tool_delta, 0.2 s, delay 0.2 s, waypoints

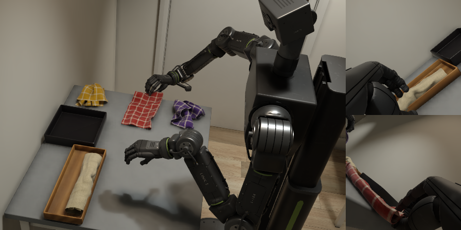R 22 1098 1484, -62 59 -52, -45 -81 -38, 7, tips 13 29 105, 18 48 106, 3 50 105, -10 48 102, -23 50 92. L -12 968 957, -36 93 11, 92 37 -13, 30, tips 12 -18 104, 18 -61 105, 3 -61 105, -11 -61 102, -23 -63 92. Base. Camera 1111, 7 63 77, 99 -11 0

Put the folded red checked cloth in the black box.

R500499500500500500493t500509500i500491498m500491500r500492500l500490500 L500500500500501500499t500500500i500500500m500501500r500501500l500500500 B499500500
